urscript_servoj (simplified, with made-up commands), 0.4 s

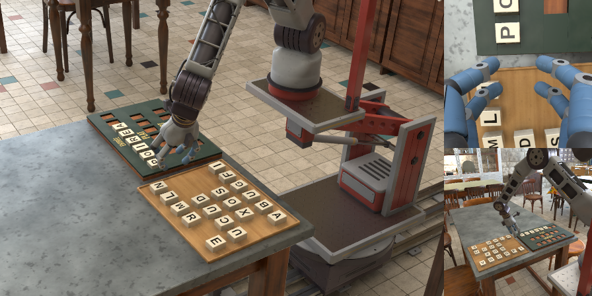R joints -25 41 99 -25 52 -137, 819 153 73, 0 -36 -93, -100 2 -1, 42, tips 18 -29 147, 18 29 147, -18 29 147, -18 -29 147. Torso joints 388. Base. Camera 1491 1342 936, -49 -70 -52, -83 55 4
servoj([-0.4327, 0.7229, 1.7219, -0.4337, 0.9041, -2.3853])
rq_move(170)
set_thumb([0.018, -0.029, 0.147])
set_index([0.018, 0.029, 0.147])
set_middle([-0.018, 0.029, 0.147])
set_ring([-0.018, -0.029, 0.147])
set_torso([0.388])
set_base([0.000, 0.000, 0.0000])

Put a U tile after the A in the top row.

servoj([-0.5860, 0.8058, 1.5428, -0.3433, 1.0204, -2.3144])
rq_move(171)
set_index([0.018, 0.029, 0.146])
